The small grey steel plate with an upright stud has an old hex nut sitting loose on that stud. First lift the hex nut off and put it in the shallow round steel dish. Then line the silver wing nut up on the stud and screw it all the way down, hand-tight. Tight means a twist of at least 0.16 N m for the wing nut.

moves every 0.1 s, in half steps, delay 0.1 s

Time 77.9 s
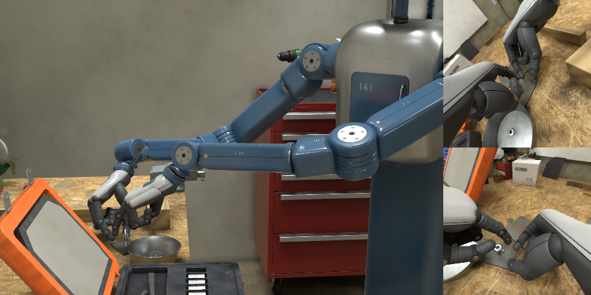C514 R423668660530584454414503449010t521544676i522588678m508562606r486557594l469556585e510630781 L445665646497600500600503495000t546389634i540344672m508443591r486446583l469447577e582592605

R506524501i500502500
R507526499
R508526497i499503500
Rt497498501i498506501
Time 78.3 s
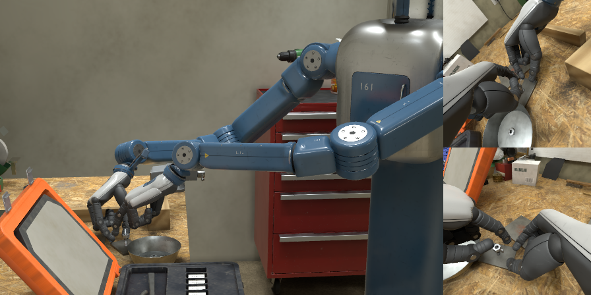C514 R422669660529584454414502449010t523544676i524587678m507562606r486557594l469556585e510631781 L446665647497600500600503495000t546389634i540344672m508443591r486446583l469447577e581592605

R510528498t497497501i498507501
Rt496497501i497508501
R509526500m499500499
Rt495496501i496509502
Ri496509502
R509526500502500501500t494495501i496510502
Rt494494501i496511502m499499500
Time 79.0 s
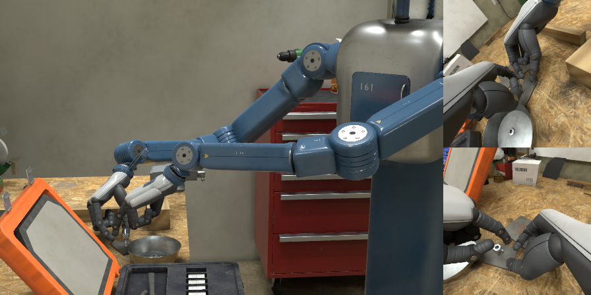C514 R423669660530584454415502448010t523544676i523588677m507562605r486557594l469556585e510631780 L446665646497600500600503495000t546389634i540344672m508443591r486446583l469447577e581592605

Ri497512502m498499500
Rt493493501 L502498501
Ri497513502m498500500 L508498506
Rt492492501i497514502m497500499 L512498512
Rm497500499 L517500516
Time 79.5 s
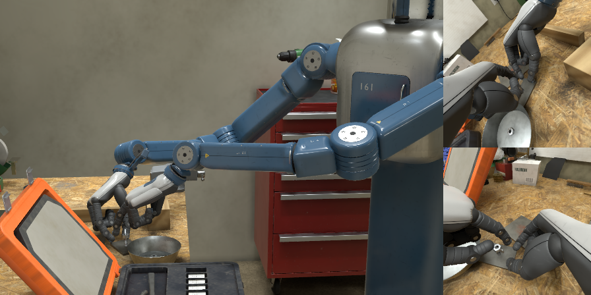C514 R423669660530584454414502448010t523544676i523588677m506562606r486557594l469556585e510631781 L446665647496600500600504495000t546389634i540344672m508443591r486446583l469447577e582593605

Rt491491501i497515502m497499499 L522500519
Rt491491501i497515502m496499499 L531500519
Rt490490501i497515502 L538498513
Rt494494501i499509502m498499499 L541500501i501502501
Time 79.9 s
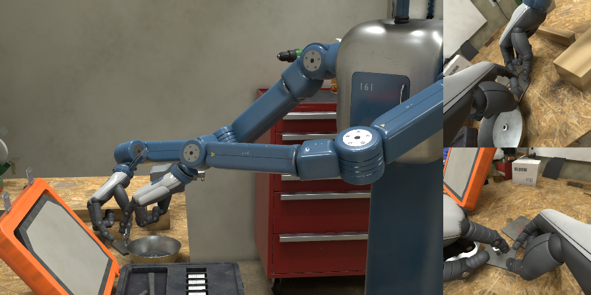C514 R422669660530583454414502448012t524543676i525590678m504563607r486557594l469556585e510631780 L451665651496600500600504495000t546389634i540342671m508443591r486446583l469447577e584595602

R509526500t497501500i501502500m500499498l501500499 L540500485
Rt498507498i501495498m501499495r500501497l501500497 L531500470i500504502e519498469
Rt498513497i500489497m502499495r500500496l501500496 L518500460
Rt498519495i500483495m502499495r500500496l501501496 L500498456i499504501
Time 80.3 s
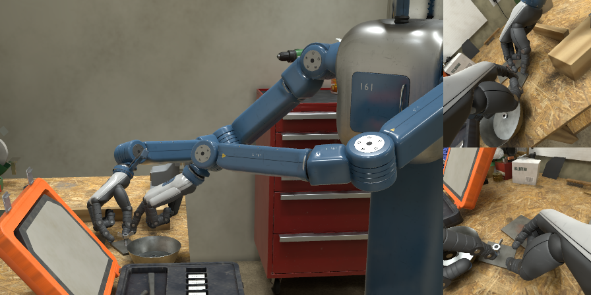C514 R423669660530584454414502448005t526548675i527586676m505562602r486557591l470556582e510631781 L459665647496600500600504495000t546389634i542343672m508443591r486446583l469447577e590596593

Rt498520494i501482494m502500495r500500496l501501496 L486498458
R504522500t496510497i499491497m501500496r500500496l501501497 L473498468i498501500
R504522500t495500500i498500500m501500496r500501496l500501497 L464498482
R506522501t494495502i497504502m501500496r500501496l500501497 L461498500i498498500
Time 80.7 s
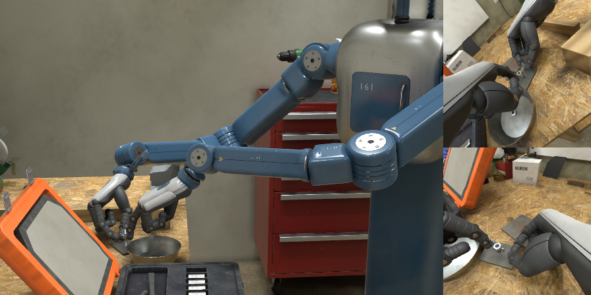C514 R423670660530584454414502448000t528559672i527575673m507562597r486557587l470557578e510631780 L455665640497600501600503494000t546389634i541348673m508443591r486446583l469447577e590595593

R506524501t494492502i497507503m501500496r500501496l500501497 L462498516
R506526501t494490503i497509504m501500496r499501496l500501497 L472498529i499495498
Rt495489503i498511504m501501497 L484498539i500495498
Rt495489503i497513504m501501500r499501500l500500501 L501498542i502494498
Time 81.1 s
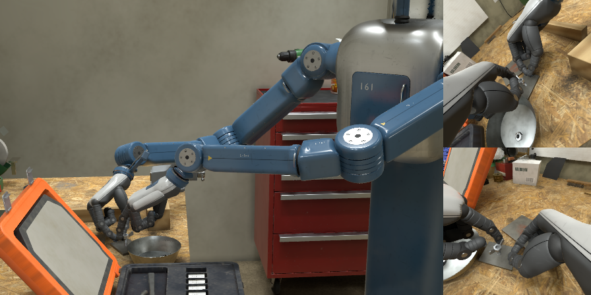C514 R423670659529583453414501448000t527557672i525574673m509562592r486559582l469559574e510631780 L448665643498600501600503495000t546389634i538347673m508443591r486446583l469447577e584593602

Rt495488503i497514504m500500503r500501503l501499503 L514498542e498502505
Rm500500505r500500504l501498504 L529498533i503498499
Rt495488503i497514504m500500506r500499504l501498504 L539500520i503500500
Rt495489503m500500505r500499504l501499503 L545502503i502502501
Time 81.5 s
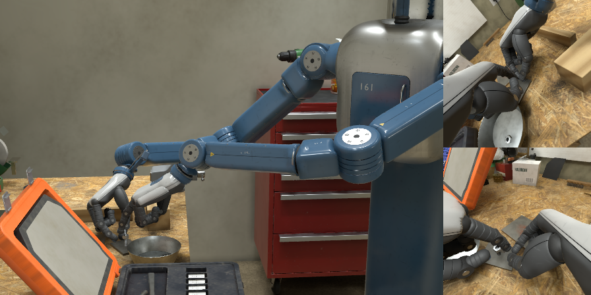C514 R422670659529583453414501448000t527554673i524577674m509562595r486559585l470557577e510631780 L451665651496600500600504495000t546389634i540340671m508443591r486446583l469447577e584594602

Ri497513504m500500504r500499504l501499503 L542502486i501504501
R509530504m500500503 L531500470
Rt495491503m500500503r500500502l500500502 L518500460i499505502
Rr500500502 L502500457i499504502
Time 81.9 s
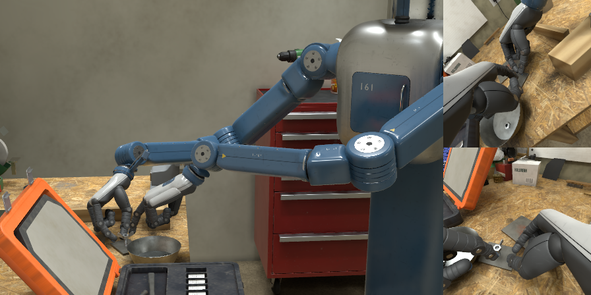C514 R422670659529583453414501448000t527552674i524579674m509562601r486557590l470556581e510631780 L459665647496600500600504495000t546389634i543342671m508443591r486446583l469447577e590597593

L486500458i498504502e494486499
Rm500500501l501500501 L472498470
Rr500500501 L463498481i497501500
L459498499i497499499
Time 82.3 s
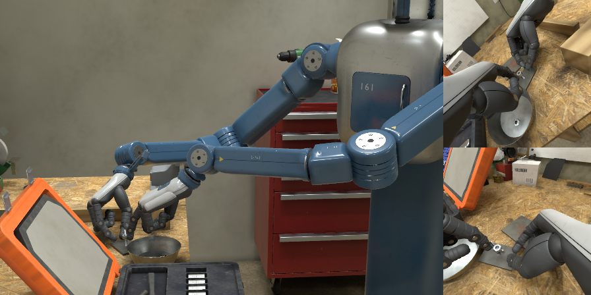C514 R422669659529583453414501448000t527552674i524579674m509562603r486557592l470556583e510631780 L454666640497600501600503494000t546389634i541348674m508443591r486446583l469447577e588594595

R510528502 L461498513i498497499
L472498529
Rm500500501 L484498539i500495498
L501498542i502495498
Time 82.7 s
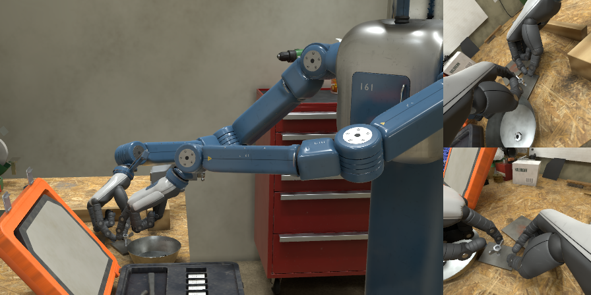C514 R422669659529583453414501448000t526552674i524579674m509562603r486557592l470556583e510631780 L448666644497600501600503495000t546389634i538347673m508443591r486446583l469447577e584593602

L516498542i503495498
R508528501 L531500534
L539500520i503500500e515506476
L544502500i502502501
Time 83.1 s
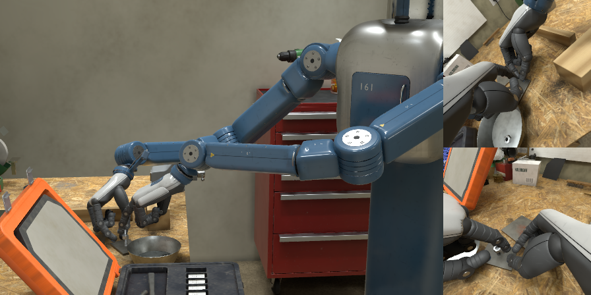C514 R422669659529583453414501448000t527552674i524580674m509562604r486557592l470556583e510631780 L452666651496600500600504495000t546389634i541340670m508443591r486446583l469447577e585595601

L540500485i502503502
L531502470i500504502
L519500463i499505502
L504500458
